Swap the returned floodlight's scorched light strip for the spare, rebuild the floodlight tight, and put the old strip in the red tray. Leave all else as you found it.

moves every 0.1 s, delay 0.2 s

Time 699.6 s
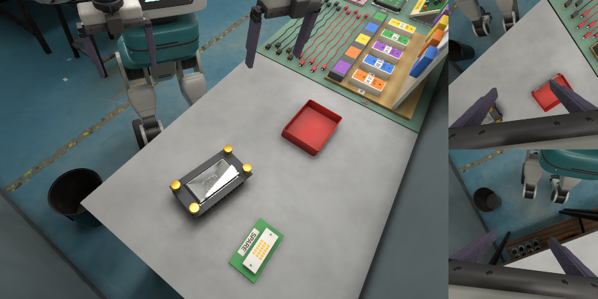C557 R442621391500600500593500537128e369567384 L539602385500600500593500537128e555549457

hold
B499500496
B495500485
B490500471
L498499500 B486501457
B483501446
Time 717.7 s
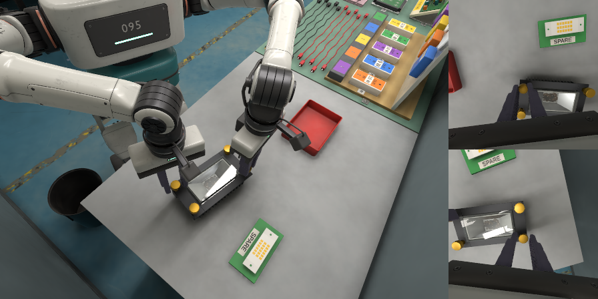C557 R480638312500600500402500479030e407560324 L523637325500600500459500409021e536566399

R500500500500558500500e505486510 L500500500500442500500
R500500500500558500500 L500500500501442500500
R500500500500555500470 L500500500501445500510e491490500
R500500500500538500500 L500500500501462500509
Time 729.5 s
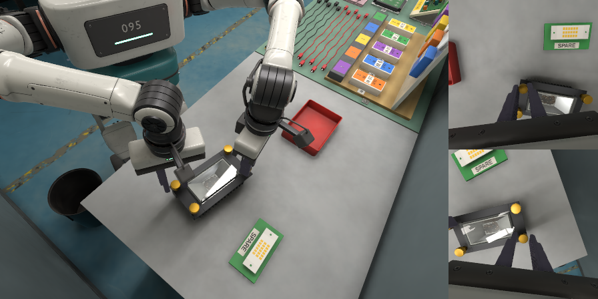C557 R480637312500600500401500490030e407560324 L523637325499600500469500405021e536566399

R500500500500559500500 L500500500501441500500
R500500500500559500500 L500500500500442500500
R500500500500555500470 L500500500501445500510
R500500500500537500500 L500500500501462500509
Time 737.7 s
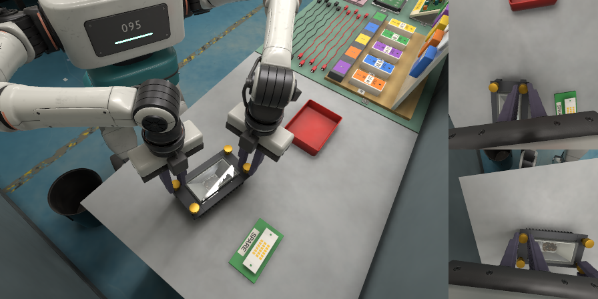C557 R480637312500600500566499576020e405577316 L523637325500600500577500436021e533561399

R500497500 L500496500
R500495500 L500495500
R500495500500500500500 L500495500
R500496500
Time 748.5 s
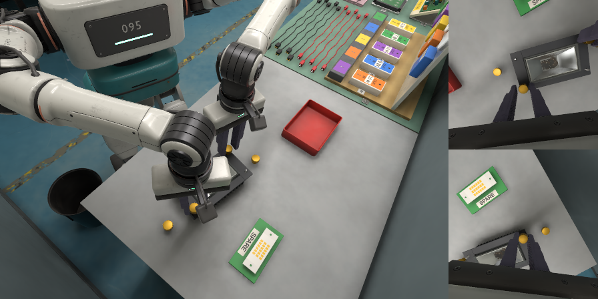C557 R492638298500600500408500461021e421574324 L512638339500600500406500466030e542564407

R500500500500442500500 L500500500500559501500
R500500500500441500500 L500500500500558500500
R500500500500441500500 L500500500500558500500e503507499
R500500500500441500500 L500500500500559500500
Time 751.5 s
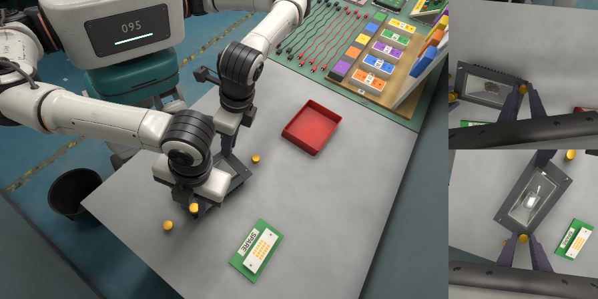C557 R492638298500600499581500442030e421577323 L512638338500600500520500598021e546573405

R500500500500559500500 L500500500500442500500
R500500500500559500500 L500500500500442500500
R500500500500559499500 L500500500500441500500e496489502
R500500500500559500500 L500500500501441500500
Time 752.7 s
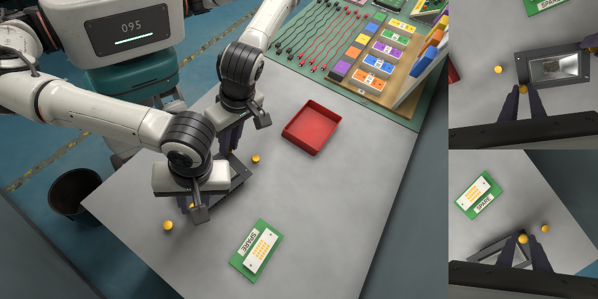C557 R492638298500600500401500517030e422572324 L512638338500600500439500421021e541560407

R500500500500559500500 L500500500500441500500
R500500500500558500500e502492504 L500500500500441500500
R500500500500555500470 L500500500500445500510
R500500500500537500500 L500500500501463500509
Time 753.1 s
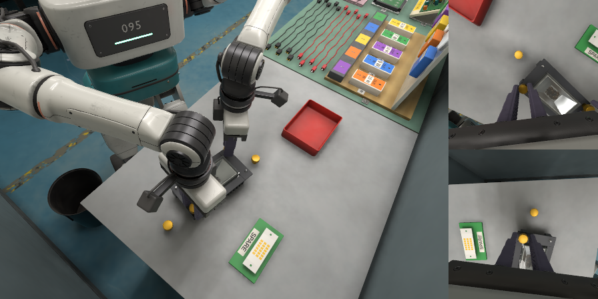C557 R492638298500600500451500587030e422570326 L512638338499600500524500403021e536554408

hold
R500500500500481500500 L500500500500519500500
R500500500500454500500 L500500500500546500500
R500500500500443500500 L500500500500557500500e508511498
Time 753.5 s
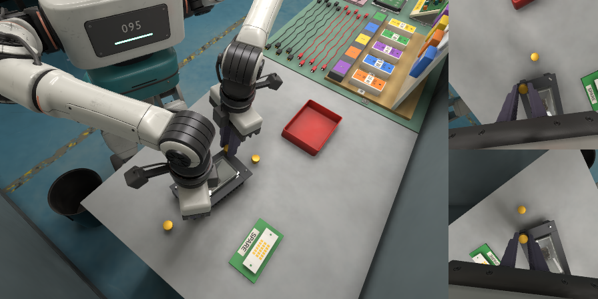C557 R492638298500600500470500595021e422569326 L512638338499600500543500410030e535553408

R500500500500442500500 L500500500500558500500
R500500500500441500500 L500500500499559500500
R500500500500441500500 L500500500499559500500
R500500500500441500500 L500500500500558500500
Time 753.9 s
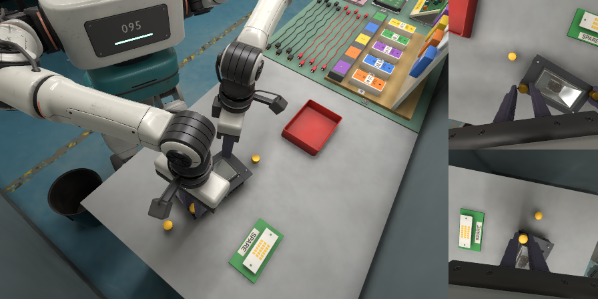C557 R492638298500600500407500538020e422572325 L512638338500600500457500410030e540559407

R500500500500441500500 L500500500500558500500e505510497
R500500500500441500500 L501500500500559500500
R500500500500441500500 L500500500500559500500
R500500500500442500500 L500501500500559500500
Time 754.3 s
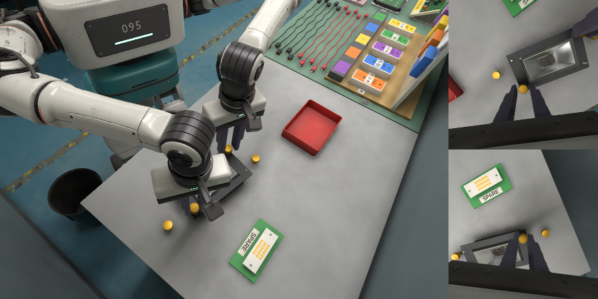C557 R492638298500600500419500441020e421574324 L512637339500600500401500488030e542564407

R500500500500442500500 L500500500500559500500e504508499
R500500500500441500500 L500500500500559500500
R500500500500441500500 L500500500500558500500
R500500500500441500500 L500500500500558501500
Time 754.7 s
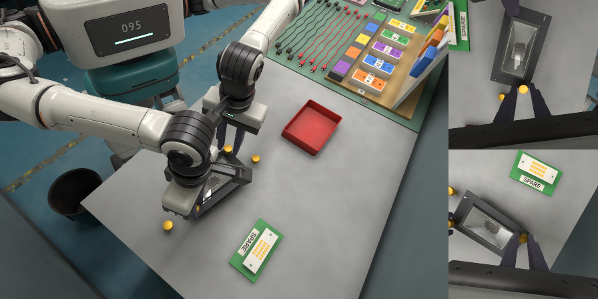C557 R492638298500600500483500401020e421576323 L512637338500600500421500561030e544568406

R500500500500441500500 L500500500500559500500
R500500500500441500500 L500501500500559500500e501505499
R500500500500441500500 L500500500500559500500
R500500500500441500500e500498501 L500500500500559500500
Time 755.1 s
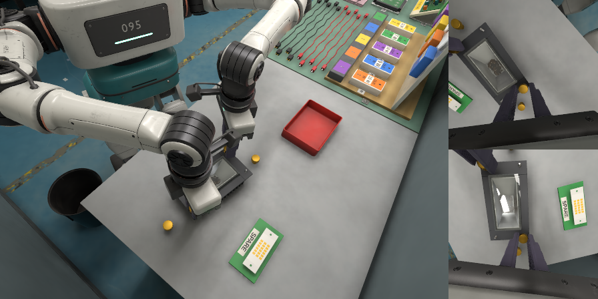C557 R492638298500600500567500426020e421578322 L512638339500600500498500600030e546572406

R500500500500441500500 L500500500500559500500
R500500500499441500500 L500500500500558500500
R500500500500441500500 L499500500500558500500
R500500500500441500500 L500500500500559500500
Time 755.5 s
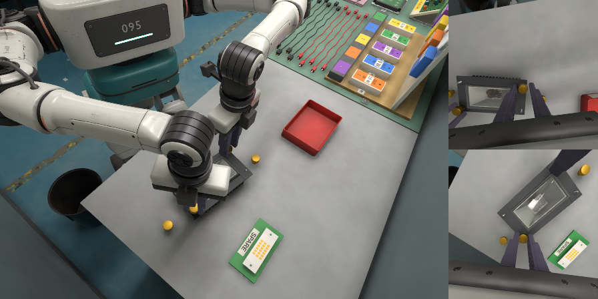C557 R492638298500600500600500506020e421578322 L512638338500600500577500564030e547576405

R500500500500445500510 L500500500500556500470e500503499
R500500500500463500500 L500500500500537500500
R500500500500483500500 L500500500500517500500
R500500500500494500500 L500500500500506500500
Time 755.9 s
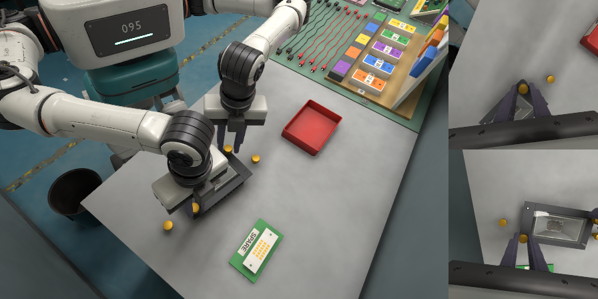C557 R492638298500600500569500573020e421579322 L512638339500600500600501494024e547578404

hold
hold
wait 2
R500500500500525500500 L500500500500475500500
R500500500500550500500 L500500500500450500500
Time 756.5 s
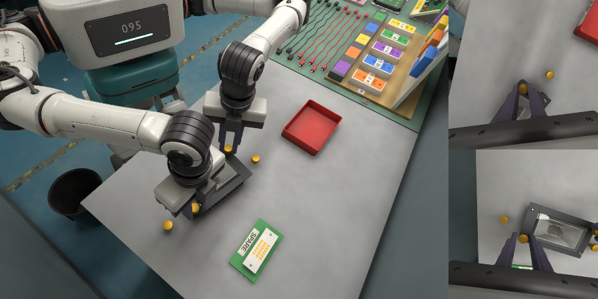C557 R492638298500600500565500576030e421579322 L512638339499600500599501488021e547578404

R500500500500558500500 L500500500500442500500
R500500500500558500500 L500500500500442500500e498491501
R500500500500559500500 L500500500501441500500
R500500500500559500500 L500500500501441500500
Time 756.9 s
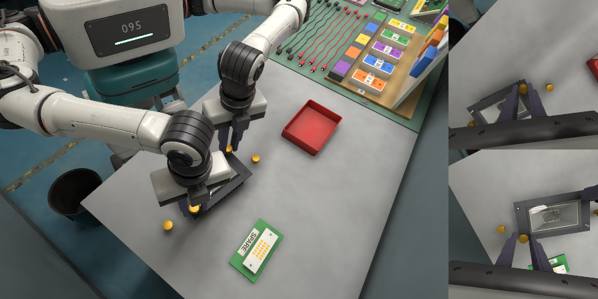C557 R492638298500600500599500516030e421578322 L512637339499600500583501555021e547576405

R500500500500559500500 L500500500500441499500
R500500500500559500500 L500500500500441499500e497490501
R500500500500558500500 L500500500500441500500
R501500500500558500500 L500500500500442500500
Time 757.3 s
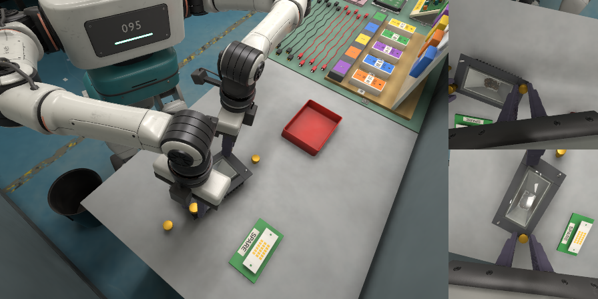C557 R492638298500600500574500433030e421577322 L512637338500600500509500600021e546572405

R501500500500559500500 L500500500500442500500
R500500500500559499500e499493502 L500500500500441500500e497490502
R500500500500559499500 L500500500500441500500
R499500500500559500500 L500500500500441500500
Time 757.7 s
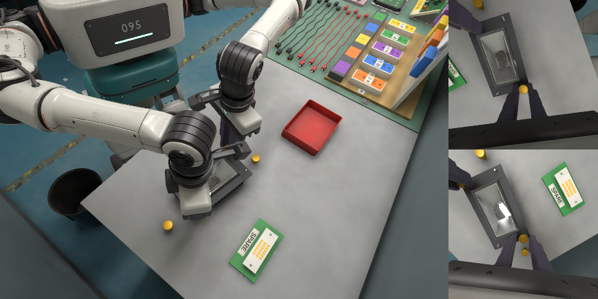C557 R492638298500600500494500400030e421575323 L512637338500600500428500570021e545568406

R500500500500559500500 L500500500500441500500e495488502
R500500500500559500500 L500500500500441500500
R500500500500558500500 L500500500500441500500
R500500500500558500500 L500500500500441500500
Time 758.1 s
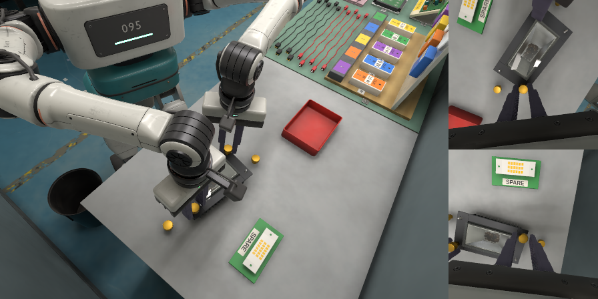C557 R492638298500600500418500442030e421573324 L512637338500600500401500487021e542564407

R500500500500559500500 L500500500500441500500e493487502
R500500500500559500500 L500500500500442500500
R500500500500559500500 L500500500500442500500
R500500500500559500500 L500500500500441500500
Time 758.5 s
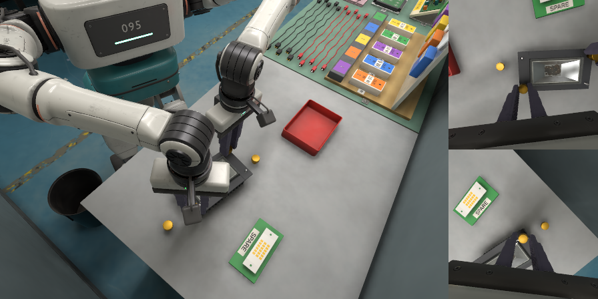C557 R492638298500600500404500527030e421571324 L512637338500600500448500414021e540559407

R500500500500559500500 L500500500500441500500e489486502
R500500500500555500470 L500500500500445500510
R500500500500537500500 L500500500500463500509
hold
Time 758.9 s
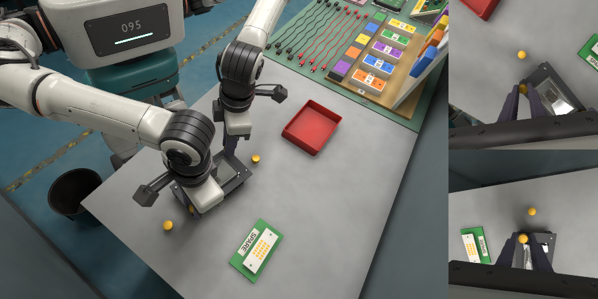C557 R492638298500600499461501592030e422570326 L512637338500600500534500406021e535553408

R500500500500481500500 L500500500500519500500
R500500500500454500500 L500500500500546500500
R500500500500443500500 L500501500500557500500
R500500500500441500500 L500500500500558500500
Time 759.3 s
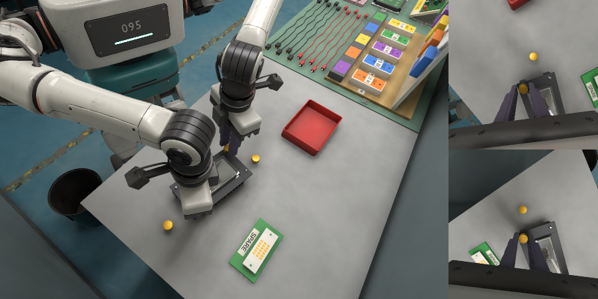C557 R492637298500600499461501592021e422570325 L512637338500600500533500406030e537555408

R500500500500441500500e501503499 L500500500500558500500e507510499
R500500500500441501500 L501500500499559500500
R500500500500441501500 L500500500499559500500
R500500500500441500500 L500500500500559500500
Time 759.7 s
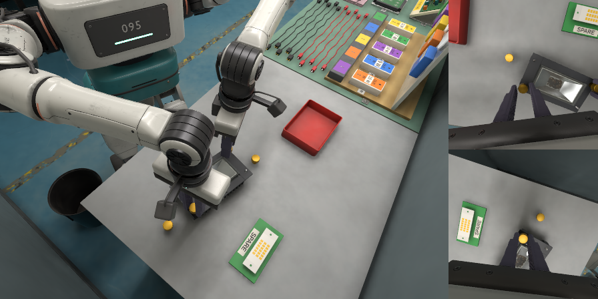C557 R492637298501600500404501527021e421572324 L512637339500600500448500415030e541560407

R500500500501442500500 L500500500500559500500
R500500500500442500500 L500500500500558500500e504509498
R500500500500441500500 L500500500500558500500
R500500500500441500500 L500500500500559500500
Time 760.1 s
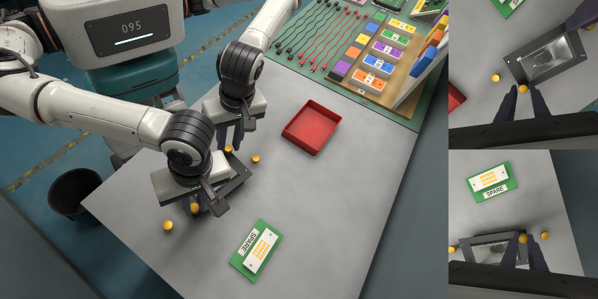C557 R492637298500600500418500442020e421574323 L512637338500600500401500488030e543565407

R500500500500441500500 L501500500500559500500
R500500500500441500500 L500500500500559500500e503507499
R500500500500441500500 L500501500500559500500
R500500500500441500500 L500500500500559500500
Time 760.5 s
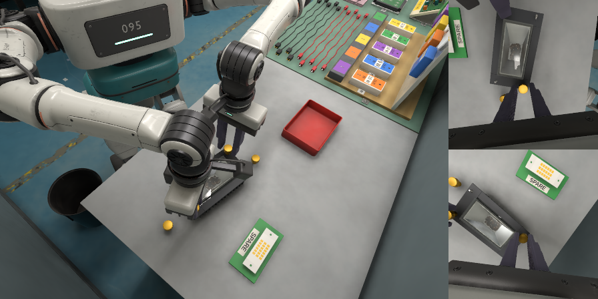C557 R492637298500600500495500400020e421576323 L512637339500600500428500570030e545570406

R500500500500441500500 L500500500500558500500
R500500500500441500500 L500500500500558500500
R500500500500441500500 L499501500500559500500e501506498
R500500500500441500500 L500500500500559500500
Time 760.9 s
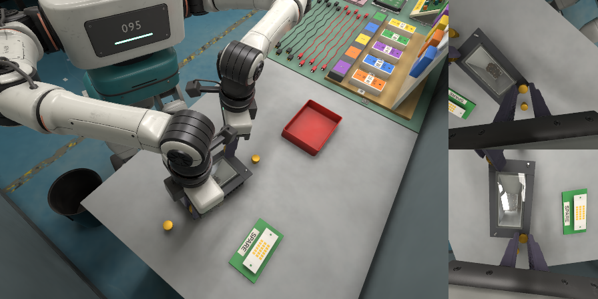C557 R492637298500600500575500434020e421578322 L512637338500600500509500600030e546574405

R500500500500441500500 L500500500500559500500
R500500500500442500500 L500500500500559500500
R500500500500442500500 L500500500500559500500e500504498
R500500500500445500510 L500500500500555500470
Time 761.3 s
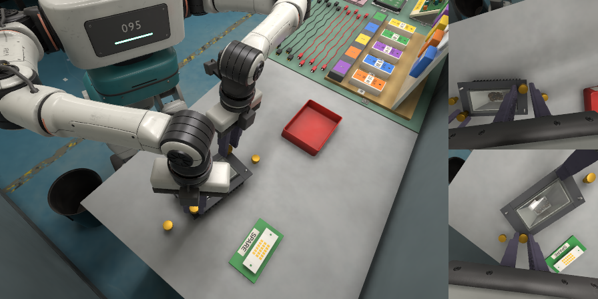C557 R492637298500600500599500517020e421579322 L512637338500600500584500555030e547577405

R500500500500462500500 L500500500500537500500
R500500500500482500500 L500500500500517500500
R500500500500494500500 L500500500500506500500
hold
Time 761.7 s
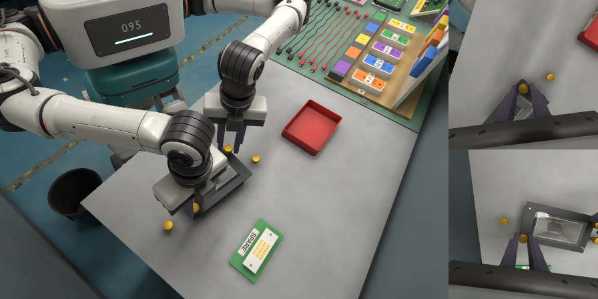C557 R492637298500600500567500574020e421580322 L512637339499600500600501491030e547578404

hold
hold
hold
hold
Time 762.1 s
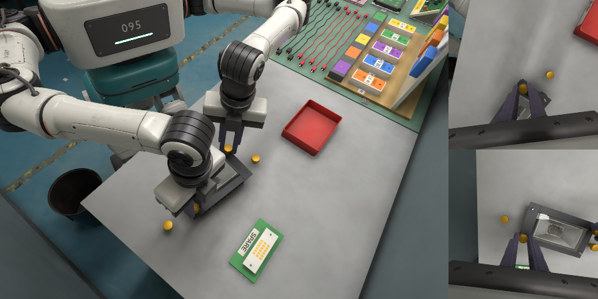C557 R492637298500600500565500576030e421580322 L512637338499600500599501488021e547578404

hold
R500500500500525500500e500496501 L500500500500475500500
R500500500500550500500 L500500500500450500500
R500500500500558500500 L500500500500442500500
R500500500500558500500 L500500500501442500500e498492501
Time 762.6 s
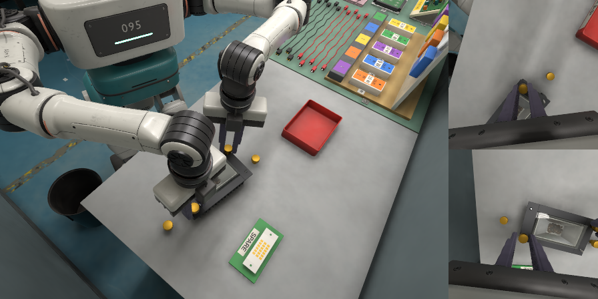C557 R492637298500600500582500557030e421579322 L512637338499600500599501514020e547578405

R500500500500559500500 L500500500501441500500
R500500500500559500500 L500500500500441500500
R500500500500558500500 L500500500500441499500
R500500500500559500500 L500500500501441500500e497491501
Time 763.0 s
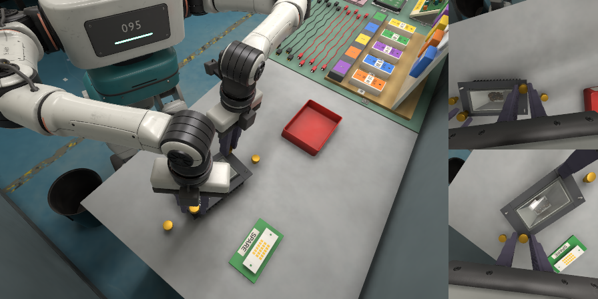C557 R492637298500600500592500461030e421578322 L512637338499600500541500591020e547575405

R500500500500559500500 L500500500501441500500
R500500500500559500500 L500500500500441500500
R500500500500559500500e500493502 L500500500500442500500e496490502
R500500500500559500500 L500500500500442500500
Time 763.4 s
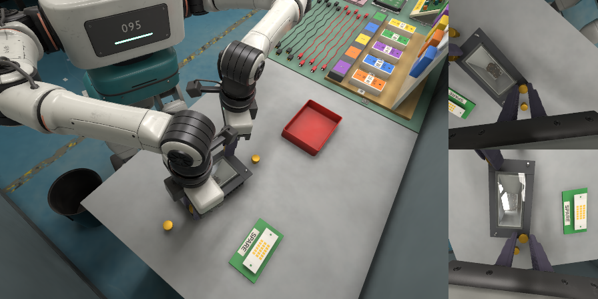C557 R492637298500600500538500408030e421577323 L512637338500600500465500594020e546571406

R501499500499558500500 L500500500500441500500
R500500499499558500500 L500500500500441500500
R500500500500559499500 L500500500501441500500e495488502
R500500500500559499500 L500500500501441500500
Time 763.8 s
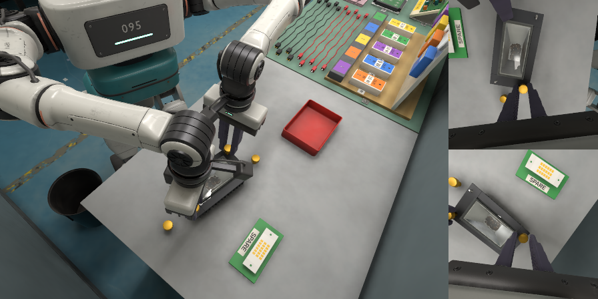C557 R492637298500600500452499412030e421574324 L512637338500600500405500531020e544567407

R500500500500559500500 L500500500500441500500
R500500501500559500500 L500500500500441500500
R500500500500558500500 L500500500500441500500
R500500500500558500500 L500500500500441500500e491486502
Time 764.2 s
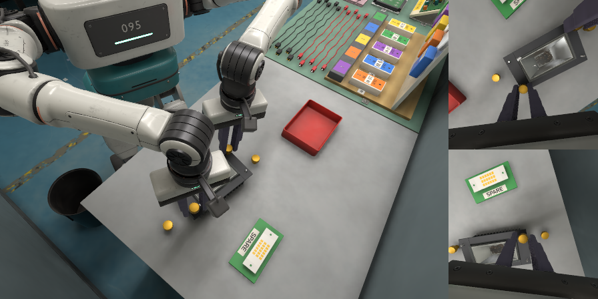C557 R492637298500600500401500483030e421573324 L512637338499600500416499445020e542562407

R500500500500559500500 L500500500501442500500
R500500500500559500500 L500500500501442500500
R500500500500559500500e502493504 L500500500500441499500
R500500500500555500470 L500500500501444499510
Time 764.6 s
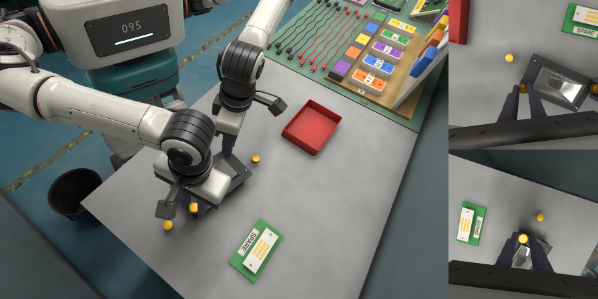C557 R492637298500600499425500566030e422571325 L512637338499600500490500400020e538556408

R500500500500537500500 L500500500501463500500
L500500500500487500500
R500500500500481500500 L500500500500519500500
R500500500500454500500 L500500500500546500500
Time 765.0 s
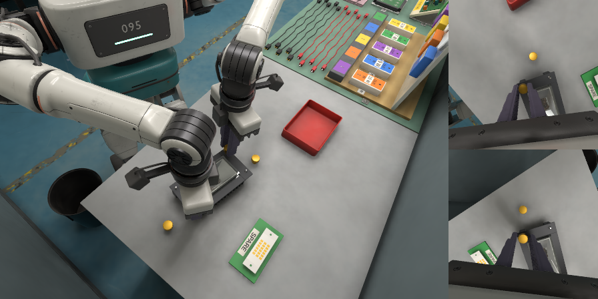C557 R492637298500600499482500598022e422569326 L512637338500600500554500416020e535553408

R500500500501443500500 L500501500500557500500
R500500500501442500500 L500500500500558500500e508511498
R500500500500441500500 L500500500500558500500
R500500500500441500500 L500500500499559500500
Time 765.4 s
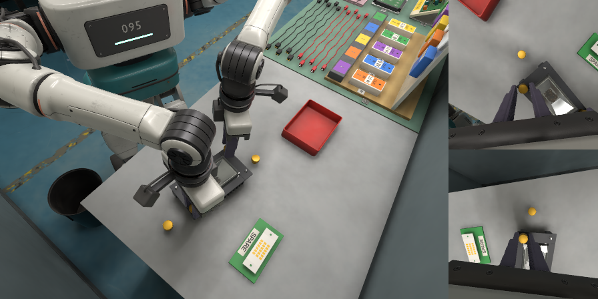C557 R492637298500600500425500566021e422571325 L512637339500600500490500401030e539558407

R500500500500441500500 L500501500500559500500
R500500500500441500500 L500500500500559500500
R500499500500441500500 L500500500500559500500e505509499
R500499500500441500500 L500500500500559500500
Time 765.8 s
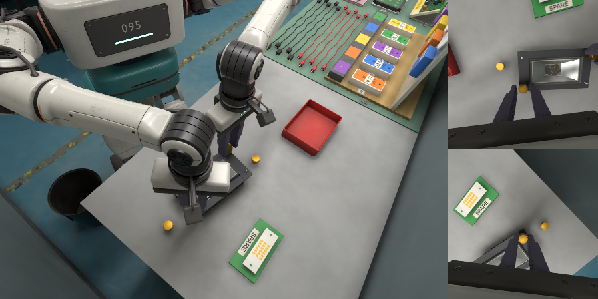C557 R492637298500600500402500482021e421574324 L512637338500600500416500446030e542564407

R500499500500441500500 L500500500500559500500
R500499500500442500500 L500500500500558501500
R500499500500442500500 L500500500500558501500e503508499
R500499500500441500500 L500500500500559500500
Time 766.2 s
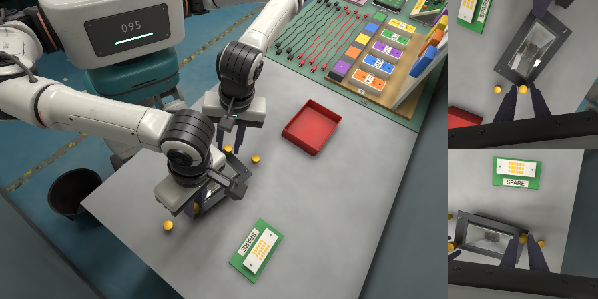C557 R492637298500600500452500412021e421576323 L512637338500600500405500532030e544568406

R500499500500441500500e501500500 L500500501500559500500
R500499500500441500500 L500500500500559500500
R500499500500441500500 L500500500500559500500
R500499500500441500500 L500500500500558500500
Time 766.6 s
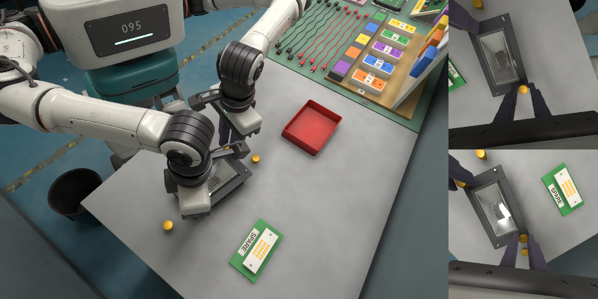C557 R492637298500600500538500408021e421577323 L512637338500600500466500594030e546572405

R500499500500441500500 L500500500500558500500e502506500
R500499500500441500500 L500500500500559500500
R500499500499441500500 L500500500500559500500
R500499500500441500500 L500500500500559500500
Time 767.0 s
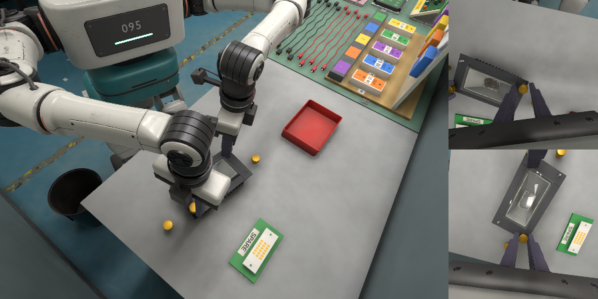C557 R492637298500600500596500472021e421578322 L512637338500600500551500586030e546575405

R500499500500442500500 L500500500500559500500e501505499
R500499500500445500510 L499500500500555500470
R500499500500462500509 L500500500500537500500
R500499500500482500500 L500500501500518500500
